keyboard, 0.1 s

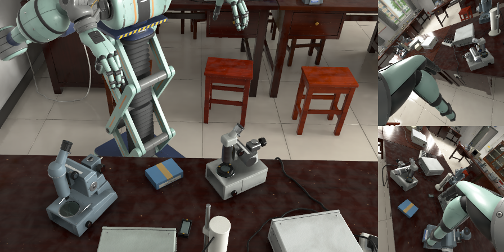R -232 577 942, 0 100 0, 69 0 -72, 96, tips 15 -12 123, 21 106 124, 4 106 125, -13 107 122. L 140 545 1247, 0 100 0, -69 0 72, 96, tips 15 12 123, 21 -106 124, 4 -106 125, -13 -107 122. Camera 975, 0 63 77, 100 -1 0

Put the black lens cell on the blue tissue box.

R> middle 0 -2 0
